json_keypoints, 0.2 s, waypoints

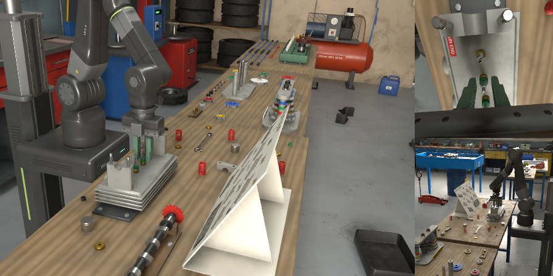R 358 -152 910, 0 0 -100, 100 1 0, 25. Base. Camera 797 -1052 1400, -25 89 -40, 96 29 5
{"arm": {"points": [357.9, -151.1, 1030.4, 335.2, -151.7, 910.5, 380.2, -151.3, 910.4]}, "base": [0.0, 0.0, 0.000]}

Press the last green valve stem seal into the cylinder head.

{"arm": {"points": [359.2, -149.0, 1067.0, 336.3, -150.1, 947.1, 381.3, -149.5, 946.9]}, "base": [0.1, -0.8, 0.001]}
